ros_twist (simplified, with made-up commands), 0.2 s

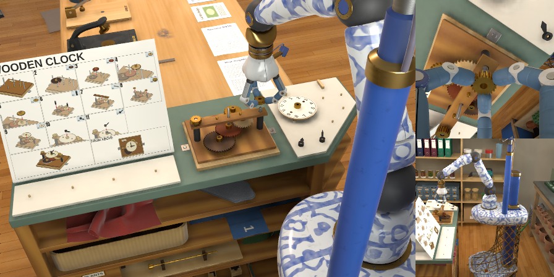R 492 84 1019, 0 -1 -100, -100 5 0, 24, tips 0 -22 132, 18 9 132, -17 9 131. Base. Camera -460 483 1788, 73 -19 -65, -29 -95 -5

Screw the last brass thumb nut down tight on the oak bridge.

twist: {linear: {x: 0.001, y: -0.004, z: -0.050}, angular: {x: 0.00, y: 0.00, z: 0.00}}
gripper: {position: 0.009}
thumb: {thumb_x: 0.000, thumb_y: 0.000, thumb_z: 0.000}
index: {index_x: 0.000, index_y: 0.000, index_z: 0.000}
middle: {middle_x: 0.000, middle_y: 0.000, middle_z: 0.000}
cmd_vel: {linear: {x: 0.000, y: 0.000}, angular: {z: 0.00}}
